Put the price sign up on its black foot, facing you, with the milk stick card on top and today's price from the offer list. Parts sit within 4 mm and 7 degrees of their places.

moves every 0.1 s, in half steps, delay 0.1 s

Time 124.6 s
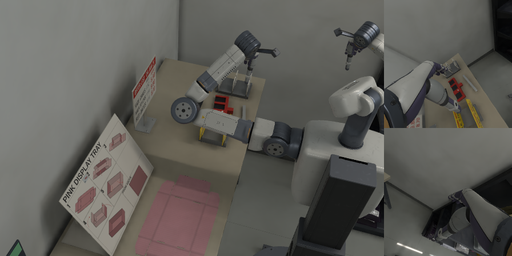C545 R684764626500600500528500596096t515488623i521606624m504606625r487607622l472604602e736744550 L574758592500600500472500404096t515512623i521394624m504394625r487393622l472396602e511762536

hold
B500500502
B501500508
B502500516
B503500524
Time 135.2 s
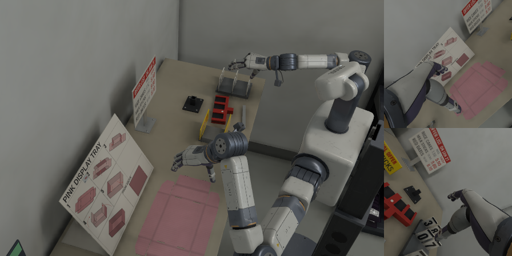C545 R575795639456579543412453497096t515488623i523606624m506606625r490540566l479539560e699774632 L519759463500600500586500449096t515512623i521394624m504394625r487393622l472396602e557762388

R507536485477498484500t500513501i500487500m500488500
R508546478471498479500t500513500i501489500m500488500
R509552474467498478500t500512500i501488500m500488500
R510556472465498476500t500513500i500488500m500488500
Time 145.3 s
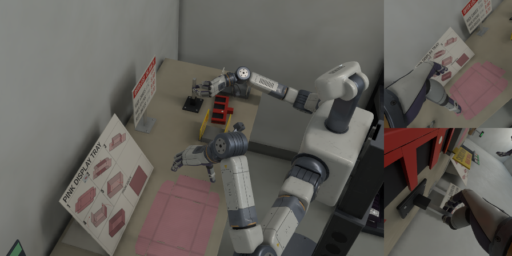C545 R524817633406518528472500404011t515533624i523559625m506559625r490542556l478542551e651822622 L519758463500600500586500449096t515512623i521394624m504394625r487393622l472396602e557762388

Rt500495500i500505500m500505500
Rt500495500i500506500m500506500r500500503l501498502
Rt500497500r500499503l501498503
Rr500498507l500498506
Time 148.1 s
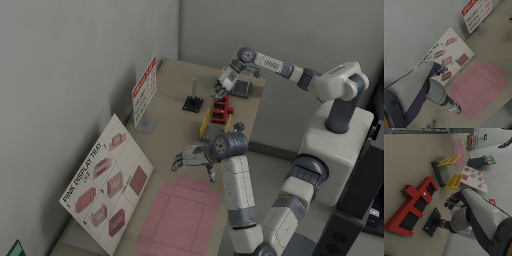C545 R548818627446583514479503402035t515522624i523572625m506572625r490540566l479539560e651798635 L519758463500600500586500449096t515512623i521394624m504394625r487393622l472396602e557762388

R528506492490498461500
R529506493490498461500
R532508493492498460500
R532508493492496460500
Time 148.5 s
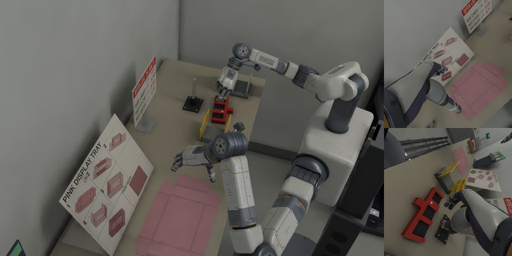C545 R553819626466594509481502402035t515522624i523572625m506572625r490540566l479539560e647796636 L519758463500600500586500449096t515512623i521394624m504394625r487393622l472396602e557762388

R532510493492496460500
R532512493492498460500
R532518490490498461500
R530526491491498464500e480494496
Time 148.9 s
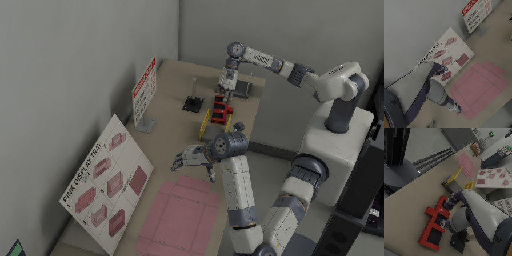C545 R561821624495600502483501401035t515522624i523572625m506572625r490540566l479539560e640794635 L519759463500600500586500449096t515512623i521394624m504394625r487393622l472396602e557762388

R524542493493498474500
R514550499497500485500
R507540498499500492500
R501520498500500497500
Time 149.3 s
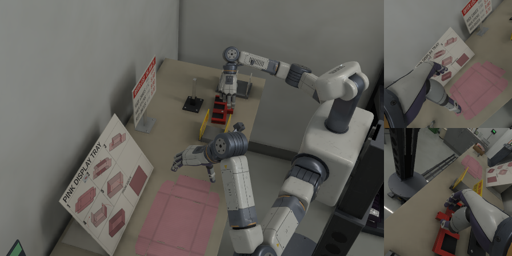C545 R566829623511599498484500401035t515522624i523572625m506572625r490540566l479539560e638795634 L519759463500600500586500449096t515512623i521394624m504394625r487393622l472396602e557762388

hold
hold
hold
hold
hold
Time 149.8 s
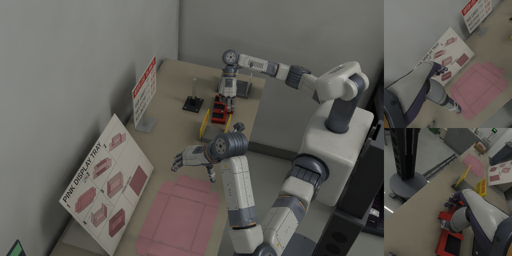C545 R566831622512599498484500401035t515522624i523572625m506572625r490540566l479539560e638796634 L519758463500600500586500449096t515512623i521394624m504394625r487393622l472396602e557762388

R500510500
R500520500
R500530500
R499532502t500504500i500495500m500495500
R500526500
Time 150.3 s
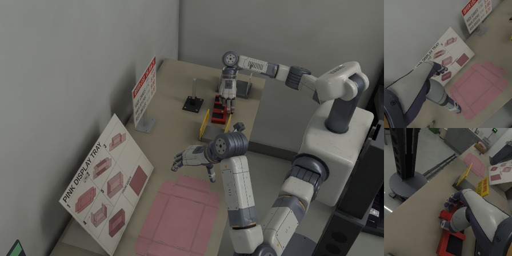C545 R566835623512599498484500401035t515522624i523572625m506572625r490540566l479539560e639797633 L519758463500600500586500449096t515512623i521394624m504394625r487393622l472396602e557762388

R500516500t500504500i500495500m500495500
R500508500t500504500i500495500m500495500
Ri500495500m500495500
Rt500503500i500495500m500495500
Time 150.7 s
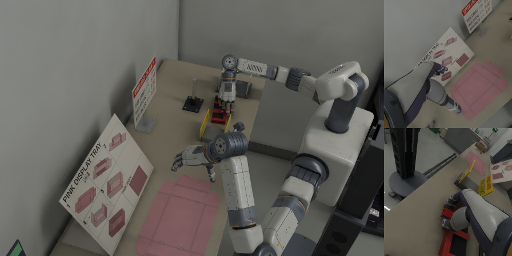C545 R566838623512599498484500401023t515527624i523565626m506565625r490540566l479539560e639798633 L519758463500600500586500449096t515512623i521394624m504394625r487393622l472396602e557762388

Rt500503500i500494500m500495500
Rt499500500i500499500m500499500
Rt500507498i500497498m500498498r500500499l500500499
Rt501514496i499495497m500495497r500500497l501500497
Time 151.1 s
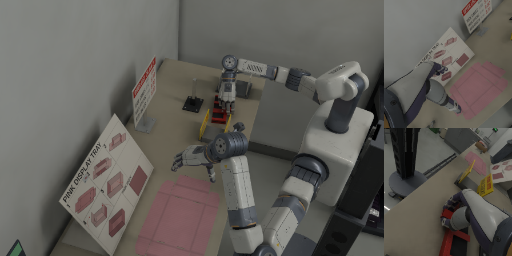C545 R566838623512599498484500401020t515527625i524561626m506562626r490540566l479539560e639798633 L519758463500600500586500449096t515512623i521394624m504394625r487393622l472396602e557762388

R500500500t502518495i499492498m500493497
Rt502516495i499492498r500500497l501501497
R500486500m499492497r500500497l501501497
R500464500i498491497
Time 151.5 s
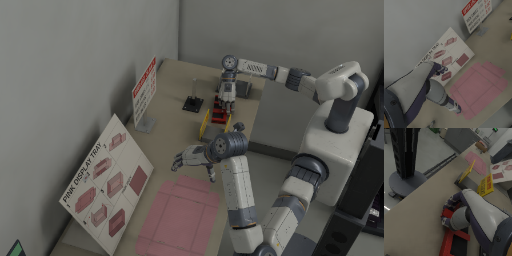C545 R566838623512599498484500401017t515529624i524561625m506562625r490540563l479539556e639798633 L519758463500600500586500449096t515512623i521394624m504394625r487393622l472396602e557762388

R496440502502500507500r500500497l500500498
R490424502505502519500
R485424503507502529500r500501497l500500498
R483438504508502538500
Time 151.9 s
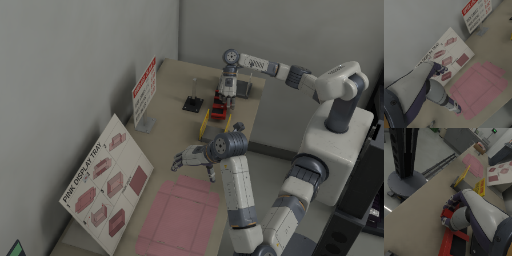C545 R565826623504600500483500401017t515529624i523561625m506562625r490540559l479540553e641794635 L519759463500600500586500449096t515512623i521394624m504394625r487393622l472396602e557762388

R482454503508502540500
R481460505510504542500r499501499l500501499
R481462505510504542500e541492510
R481462505508502540500e541496507
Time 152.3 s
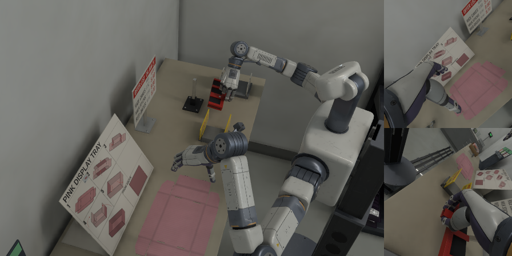C545 R560817624478597506481502402017t515529624i523561625m506562625r490541557l479540552e648793637 L519758463500600500586500449096t515512623i521394624m504394625r487393622l472396602e557762388

R481462505508502540500r500501499l500501499
R479464504508502540500
R478464505510504542500
R476466504510504542500
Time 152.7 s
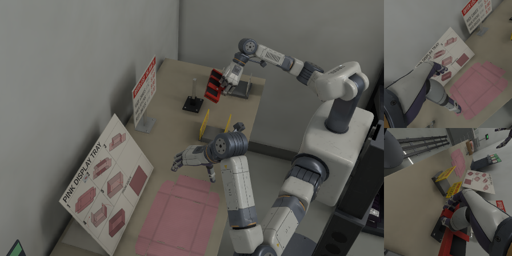C545 R555809625453588512479503402017t515529624i523561625m506562625r490542556l478542551e655794637 L519758463500600500586500449096t515512623i521394624m504394625r487393622l472396602e557762388

R474468507510502542500
R471472507508502540500
R464476509508502540500
R458480510508504540500
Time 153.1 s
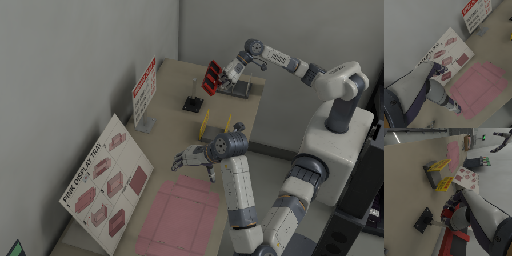C545 R549802627432571518476503403017t515529624i523561625m506561625r490542556l478542551e659797636 L519758463500600500586500449096t515512623i521394624m504394625r487393622l472396602e557762388

R454482512510504542500
R451486512510502542500
R447488514510502542500
R443490516508502540500e481536482
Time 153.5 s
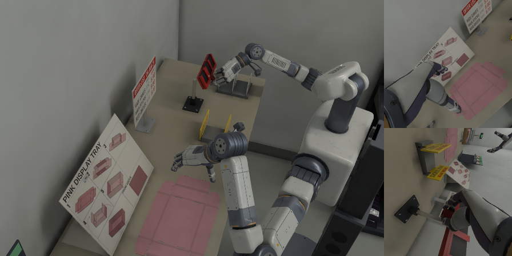C545 R539798629416548523474502403017t515529624i523561625m506561625r490542556l478542551e658803634 L519758463500600500586500449096t515512623i521394624m504394625r487393622l472396602e557762388

R443490516508504540500
R442490514508504540500
R449502512509504536500
R461518510507502526500
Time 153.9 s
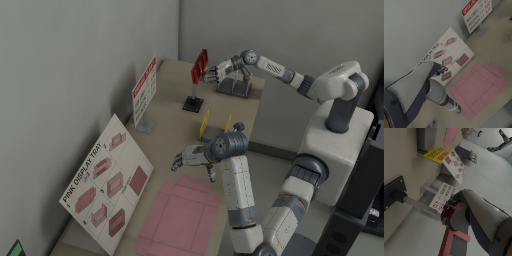C545 R527795632407523528472500404017t515529624i523561625m506561625r490542556l478542551e652811629 L519758463500600500586500449096t515512623i521394624m504394625r487393622l472396602e557762388

R476524507504502517500
Rt500516496m500493497r500501500
R497504500502500504500
hold
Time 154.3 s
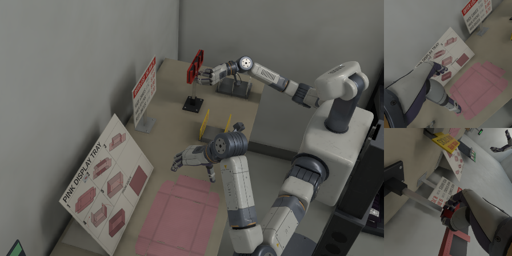C545 R523798634405513529471500404017t515529624i523561625m506561625r490543556l478542551e650816626 L519759463500600500586500449096t515512623i521394624m504394625r487393622l472396602e557762388

hold
R500500500
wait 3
R501502498
R501502498498498499500
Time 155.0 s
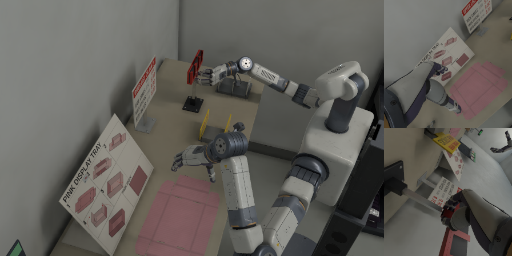C545 R523798634405512529471500404017t515529624i523561625m506561625r490543556l478542551e650816626 L519758463500600500586500449096t515512623i521394624m504394625r487393622l472396602e557762388

R501506498
R501506498
R501512498
R500512500
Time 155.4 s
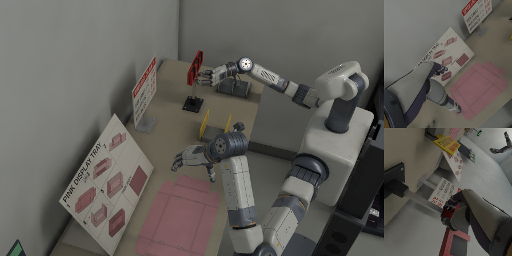C545 R523800633405512528472499404017t515529624i523561625m506561625r490543556l478542551e650817625 L519758463500600500586500449096t515512623i521394624m504394625r487393622l472396602e557762388

R500514500
R500512500
hold
hold
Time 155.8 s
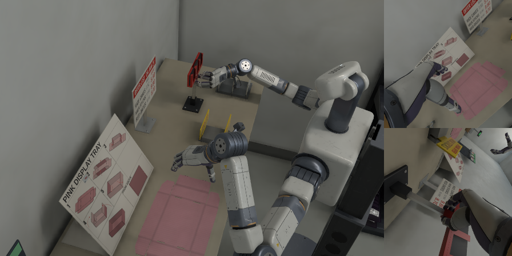C545 R523802633405513528472499404017t515529624i523561625m506561625r490543556l478542551e650818624 L519758463500600500586500449096t515512623i521394624m504394625r487393622l472396602e557762388

hold
R500508500
R500518500
R500526500
R498524499t501512497i499494498m500495498
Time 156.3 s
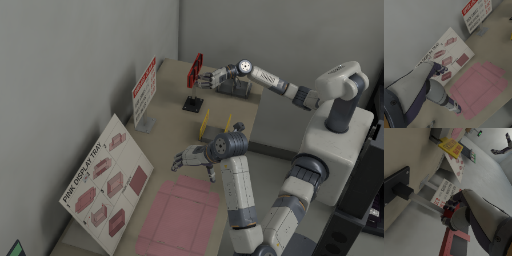C545 R523804633405513528472499404017t515529624i523561625m506561625r490543556l478542551e650819623 L519758463500600500586500449096t515512623i521394624m504394625r487393622l472396602e557762388

R500518497t500504499i500498499m500498499
Rt500499500i500501500m500501500
R500502500t500497500i500503500m500503500
Rt500495500i500505500m500505500
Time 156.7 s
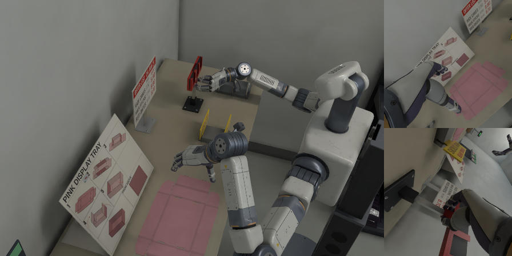C545 R523807633405512528472499404020t515527624i523563625m506563625r490543556l478542551e650820623 L519758463500600500586500449096t515512623i521394624m504394625r487393622l472396602e557762388

Rt500492500i500510500m500510500r500498503l500499504
Rt500495500i500508500m500508500r500497504l500499503
Rm500504500r500500505l501498506
Rr500499503l500499503
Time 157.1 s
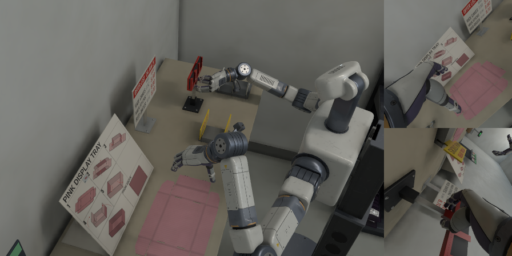C545 R523807633405512528472499404036t514521624i523572625m506572625r490541559l478541554e650820623 L519759463500600500586500449096t515512623i521394624m504394625r487393622l472396602e557762388

Rt501500500r500500502l500500503
Rr500500502l500500502
Rr500500502
Rr500500502
Rr500500502l501500501
Rr500500502
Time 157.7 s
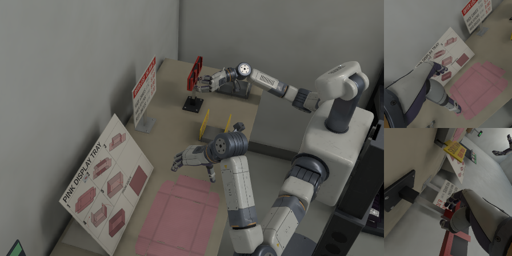C545 R523807633405512528472499404037t515521624i523573625m506572625r490541565l479539559e650820623 L519758463500600500586500449096t515512623i521394624m504394625r487393622l472396602e557762388

hold
R513500497
R534496489
R552494491497504497500t500510500i501490500m500490500e561492514
R557492500488512493500t500505500i500498500m500498500
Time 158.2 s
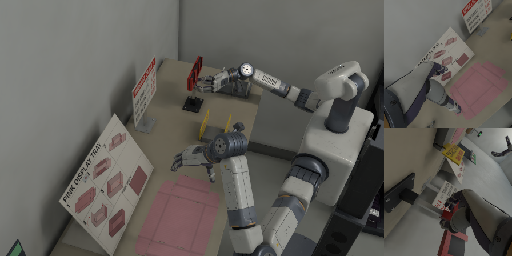C545 R528807632405513529471499404032t515523624i524570626m506570625r490541566l479540559e656820624 L519759463500600500586500449096t515512623i521394624m504394625r487393622l472396602e557762388

R551492513479520488500i500497500m500497500
R536492522473524486500t500504500i500495500m500496500
R526492529471524484500t500504500i500495500
R520492532471524484500t500504500i500496500
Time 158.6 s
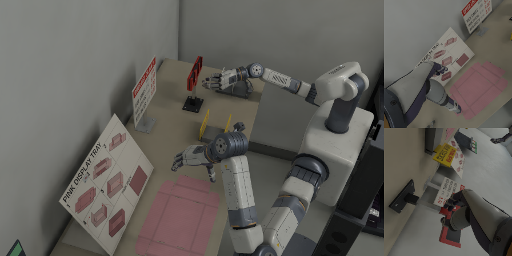C545 R537806636412527539457487411020t515529624i524564626m506564625r490541566l479540559e666814628 L519758463500600500586500449096t515512623i521394624m504394625r487393622l472396602e557762388

R521492535470526486500t500505499i500497499m500497499
R520494532470526486500t500499500i500499500m500499500
R520494532471526484500t499500500
R519492534470526483500
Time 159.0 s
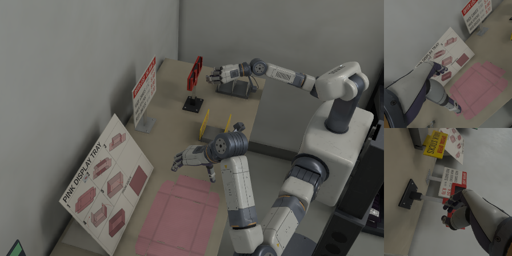C545 R541805643423543546441476423016t515531624i524562625m506562625r490541566l479540559e670807632 L519758463500600500586500449096t515512623i521394624m504394625r487393622l472396602e557762388

R519494534470526483500
R521494535470526483500
R521494535471526484500
R518496535471526484500
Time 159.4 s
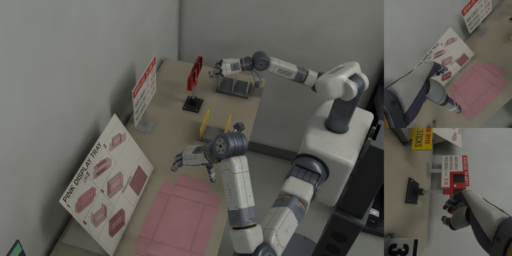C545 R545805649437561548426470440016t515531624i524562626m506562625r490541566l479540559e671803633 L519758463500600500586500449096t515512623i521394624m504394625r487393622l472396602e557762388

R516498537470526486500
R515500535470526483500
R515500535470526483500
R514500537470526483500
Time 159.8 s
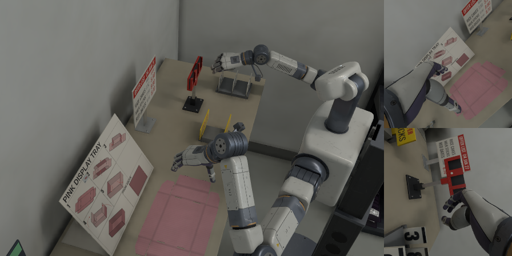C545 R549805655450574545415468457016t515531624i524562626m506562625r490541566l479540559e670802634 L519758463500600500586500449096t515512623i521394624m504394625r487393622l472396602e557762388

R514502540471526484500
R512502539471526484500
R512504539471526484500
R512504539471526484500
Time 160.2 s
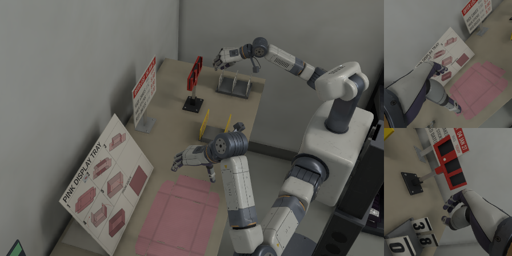C545 R552806663467588535406472482016t515531624i524562626m506562625r490541566l479540559e664799636 L519758463500600500586500449096t515512623i521394624m504394625r487393622l472396602e557762388

R512504539471526484500
R514504540471526484500
R513504541471526484500
R513506541471526484500
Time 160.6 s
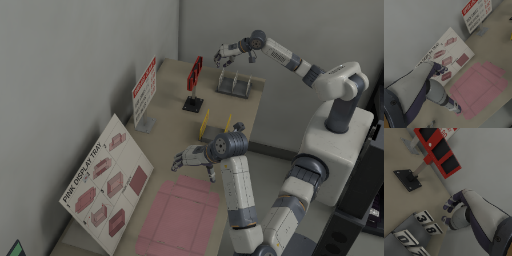C545 R555807671482596521402481503016t515531624i524562626m506562625r490541566l479540559e659797637 L519758463500600500586500449096t515512623i521394624m504394625r487393622l472396602e557762388

R511508540471524484500
R512512539471524484500
R510526532477520487500
R508544522485514490500
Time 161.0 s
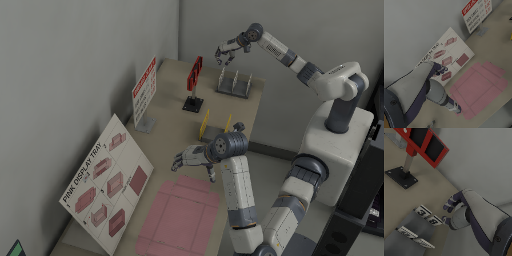C545 R558810677494600504403493521016t515531624i524562626m506562625r490541566l479540559e652794637 L519758463500600500586500449096t515512623i521394624m504394625r487393622l472396602e557762388

R504548511492508494500
R502530504
hold
R500500500
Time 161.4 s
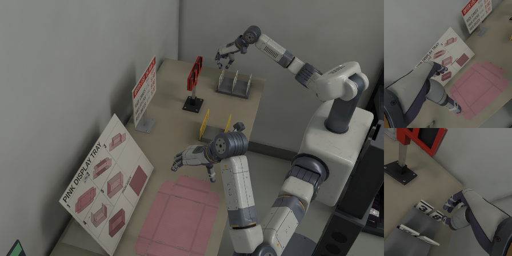C545 R559816679497600501403497525016t515531624i524562626m506562625r490541566l479540559e651795637 L519758463500600500586500449096t515512623i521394624m504394625r487393622l472396602e557762388

hold
hold
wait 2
R500508500
R500518500
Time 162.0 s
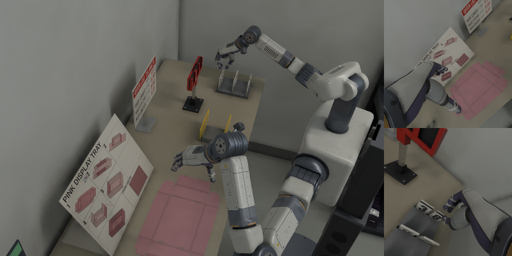C545 R559816679496600501403496525016t515531624i524562626m506562625r490541566l479540559e651796636 L519758463500600500586500449096t515512623i521394624m504394625r487393622l472396602e557762388

R500526500
R500528500t500504500i500495500m500495500
R500522500
R500516500t500504500i500494500m500495500
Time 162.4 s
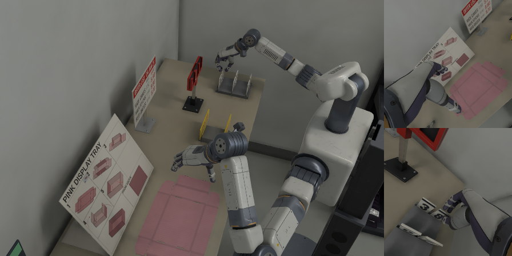C545 R559821679497600501403496525011t515533624i524560626m506559626r490541566l479540559e652797636 L519758463500600500586500449096t515512623i521394624m504394625r487393622l472396602e557762388

Rt500504500i500494500m500495500
Rt500504500i500494500m500495500
Rt500504500i500495499m500495499
Rt501502499i499497499m500499499
